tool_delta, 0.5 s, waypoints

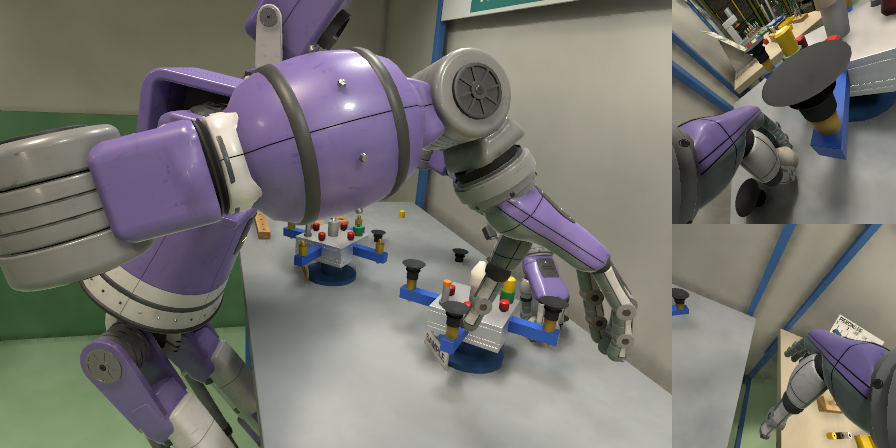R 198 218 403, 0 100 0, 99 0 -13, 96, tips 15 -12 123, 21 106 124, 4 106 125, -13 107 122. L 399 453 824, 0 100 0, -16 0 99, 23, tips 15 -25 124, 24 -63 126, 6 -63 125, -10 -40 64. Base. Camera 468, 2 31 95, 100 -6 0

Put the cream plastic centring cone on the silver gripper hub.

Rt500500500r500500500 L497495484500500499484t502480494i498511496m500510496r500500495 B500500500
